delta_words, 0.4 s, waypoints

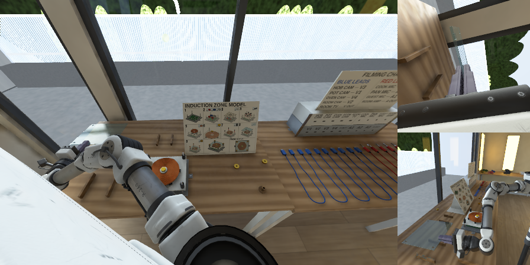R -555 486 443, -5 10 99, 0 -100 10, 3. Base. Camera 632, 0 68 73, 100 0 0

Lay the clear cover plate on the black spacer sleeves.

R right 0 tipaway 0 close 3 B500484500
